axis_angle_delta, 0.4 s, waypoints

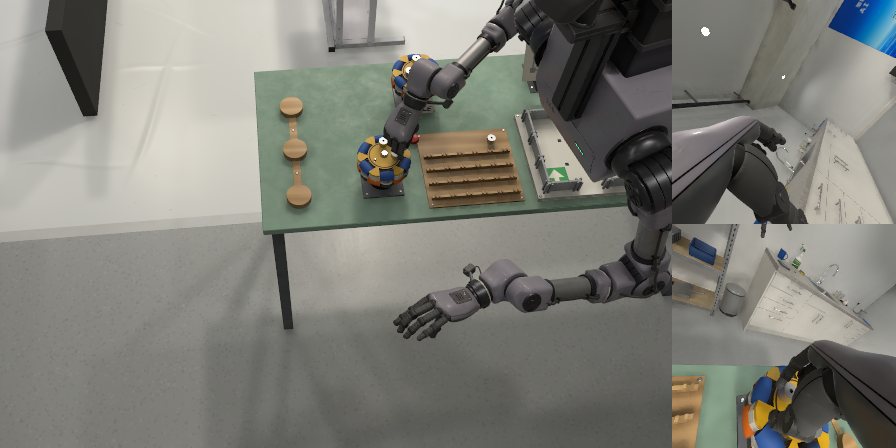R 273 -332 955, 1 0 -100, 81 59 0, 15, tips 15 25 124, 22 68 126, 5 43 73, -11 40 65, -27 38 59. L 484 216 1095, 72 25 -65, -69 13 -71, 96, tips 15 12 123, 26 -105 124, 5 -106 125, -16 -106 122, -40 -102 103. Base. Camera 876 718 2556, -19 -48 -86, -94 35 1

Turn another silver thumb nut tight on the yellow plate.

right position: 2.1 -1.9 0.0; rotation: 0.24 0.05 0.97 0.8; gripper: 1.5; thumb: -0.1 0.0 0.0; index: 0.0 -0.1 0.0; middle: 0.0 0.0 0.1; ring: 0.0 0.0 0.0; little: 0.0 0.0 0.0
left position: 0.0 0.0 0.0; rotation: -0.41 0.82 0.41 0.3
base: 0.0 0.0 0.0
